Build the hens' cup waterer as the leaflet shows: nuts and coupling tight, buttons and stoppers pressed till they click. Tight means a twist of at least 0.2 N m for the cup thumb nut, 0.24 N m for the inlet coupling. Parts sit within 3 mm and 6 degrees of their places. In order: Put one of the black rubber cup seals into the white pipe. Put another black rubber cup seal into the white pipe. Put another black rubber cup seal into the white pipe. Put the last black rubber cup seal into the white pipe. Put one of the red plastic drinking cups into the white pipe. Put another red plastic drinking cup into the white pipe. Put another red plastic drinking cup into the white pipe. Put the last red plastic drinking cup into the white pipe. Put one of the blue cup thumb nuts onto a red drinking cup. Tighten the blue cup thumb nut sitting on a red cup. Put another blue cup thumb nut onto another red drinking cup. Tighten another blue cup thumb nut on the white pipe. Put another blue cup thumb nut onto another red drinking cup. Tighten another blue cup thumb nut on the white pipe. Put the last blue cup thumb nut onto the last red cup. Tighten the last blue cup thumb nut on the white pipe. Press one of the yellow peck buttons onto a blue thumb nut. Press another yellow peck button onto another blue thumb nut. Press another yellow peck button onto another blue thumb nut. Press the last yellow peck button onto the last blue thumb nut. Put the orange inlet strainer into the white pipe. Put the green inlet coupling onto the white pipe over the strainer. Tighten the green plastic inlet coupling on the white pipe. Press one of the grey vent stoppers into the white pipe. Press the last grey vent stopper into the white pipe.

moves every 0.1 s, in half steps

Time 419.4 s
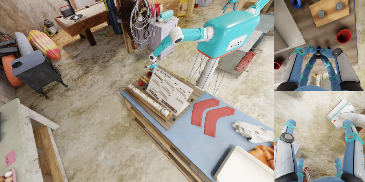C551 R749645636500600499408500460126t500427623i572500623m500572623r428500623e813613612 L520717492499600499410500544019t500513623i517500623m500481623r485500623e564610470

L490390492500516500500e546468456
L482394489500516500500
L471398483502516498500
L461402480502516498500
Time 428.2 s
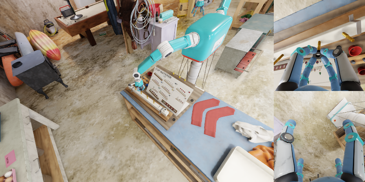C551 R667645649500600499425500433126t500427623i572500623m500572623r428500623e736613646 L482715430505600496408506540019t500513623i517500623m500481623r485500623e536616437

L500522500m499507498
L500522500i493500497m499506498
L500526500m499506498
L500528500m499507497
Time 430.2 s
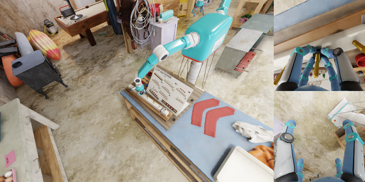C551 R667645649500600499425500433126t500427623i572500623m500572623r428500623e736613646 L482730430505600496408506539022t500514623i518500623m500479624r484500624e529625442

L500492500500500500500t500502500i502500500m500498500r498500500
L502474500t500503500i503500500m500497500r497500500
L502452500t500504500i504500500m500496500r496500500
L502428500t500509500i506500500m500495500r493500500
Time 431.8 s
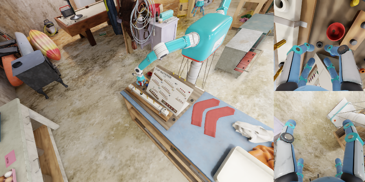C551 R667645649500600499425500433126t500427623i572500623m500572623r428500623e736613646 L485729460500600499477501597036t500525623i525500623m500475623r475500624e530621443

L520540489502528502500
L514522487500514500500
L504504494500504500500
L500498500
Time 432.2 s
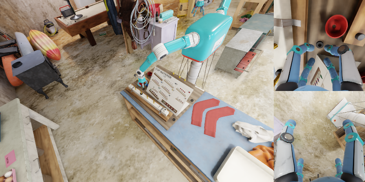C551 R667645649500600499425500433126t500427623i572500623m500572623r428500623e736613646 L486733459500600500487500599036t500525623i525500623m500475623r475500624e529623443

hold
L502500500t500499500i499500500r501500500
L504510498t500496499i493500498m500505499r507500498
L506524498t500498500i498500500m500502500r502500500
L504532498t500497499i494500498m500505499r506500498
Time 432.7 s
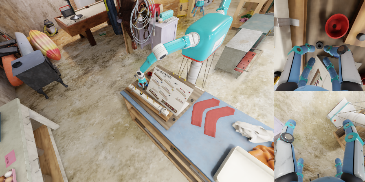C551 R667645649500600499425500433126t500427623i572500623m500572623r428500623e736613646 L487736459500600500487500599031t500522623i521500623m500478623r479500623e528625444

L504534498t500501500i502500500m500500501r498500500
L504536498
L502536500i503500501r497500501
L500532500m500499500
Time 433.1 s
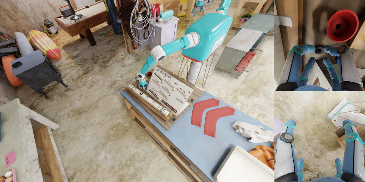C551 R667645649500600499425500433126t500427623i572500623m500572623r428500623e736613646 L488745458500600500486500599032t500523623i522500623m500478623r478500623e525630447

L500526500
L500514500
hold
hold
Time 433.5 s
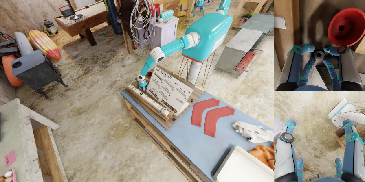C551 R667645649500600499425500433126t500427623i572500623m500572623r428500623e736613646 L488748458500600500486500599033t500523623i523500623m500477623r477500623e524633448

L500500498t500496500i495500500m500505500r505500500
hold
Lt500496500i495500500r505500500
L500502500t500496501i495500500m500506500r506500500
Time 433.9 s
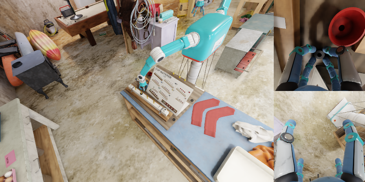C551 R667645649500600499425500433126t500427623i572500623m500572623r428500623e736613646 L488748458500600500486500599027t500519623i519500623m500480623r480500624e524633448

Lt500496501i495500500m500506500r506500500
Lt500495500i495500500r506500500
Lt500500499i499500499m500507499r502500499
Li500500499m500508499
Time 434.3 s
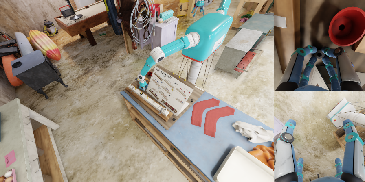C551 R667645649500600499425500433126t500427623i572500623m500572623r428500623e736613646 L488748458500600499486501599023t500517624i517500624m500481625r482500625e524633448

Lt500495498i494500497m500507497r507500497
Lt500492497i490500496m500509496r510500496
Lm500508496
L500498504m500509496
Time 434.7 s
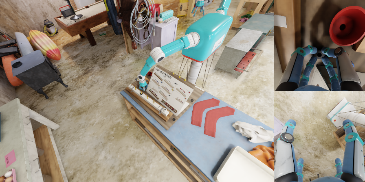C551 R667645649500600499425500433126t500427623i572500623m500572623r428500623e736613646 L488748458500600499486501599021t500516623i516500623m500482624r483500624e524633448

L500474504502496500500t500494498
L498444500500486500500
L496414498500460500500
L492398498500430500500
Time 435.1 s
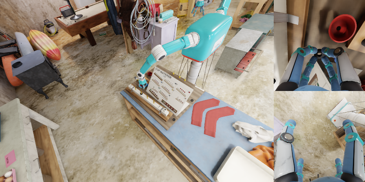C551 R667645649500600499425500433126t500427623i572500623m500572623r428500623e736613646 L487737458500600499472501596019t500516623i516500623m500483624r484500624e528625444

L484404501502412500500
L476418501502404498500
L470432495500400498500
L463442483500404498500
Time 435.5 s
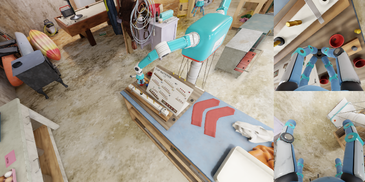C551 R667645649500600499425500433126t500427623i572500623m500572623r428500623e736613646 L482719458500600500416500555019t500516623i515500623m500484623r484500623e533617440

L454444462500420498500
L448444442500442500500
L456458442500470500500i494501498m500506498r507501498
L470474455t500495498i494501498m500505498r506501498
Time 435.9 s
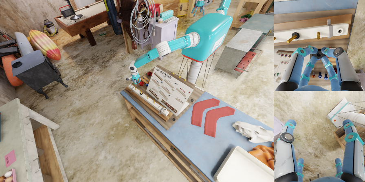C551 R667645649500600499425500433126t500427623i572500623m500572623r428500623e736613646 L473709449500600500401500514019t500516623i515500623m500484623r484500623e533617440

L485486475500500500500i494501498r506501498
Li494501498r506501498
Li494501498r506501498
Li494501497r506501497
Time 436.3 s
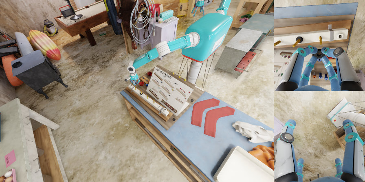C551 R667645649500600499425500433126t500427623i572500623m500572623r428500623e736613646 L470707445501600500401501512019t500516624i516500624m500483624r484500624e532618441

Li494501497r507501497
Li494501497r506501497
Li494501498r506501498
L500500498i494501498r506501498
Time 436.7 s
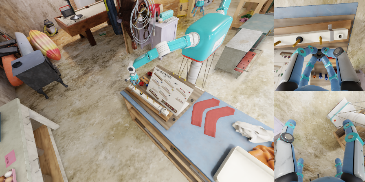C551 R667645649500600499425500433126t500427623i572500623m500572623r428500623e736613646 L470707445501600500401501513019t500516624i515500623m500483624r484500624e532618441

Lt500494497i494502497r506502497
Li494502497r506502497
Li494502497r506502497
Lt500495498i494502498r506502498
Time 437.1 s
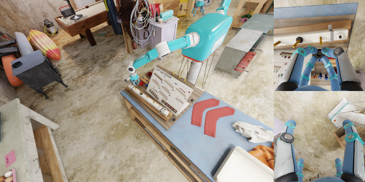C551 R667645649500600499425500433126t500427623i572500623m500572623r428500623e736613646 L470707445500600500401501513019t500515623i515500623m500483624r484500624e532618441

L498504500i494502498r506502498
L492516498i494502498r506502498
L488528496i493502497r507502497
L490532498i493502497r506502497
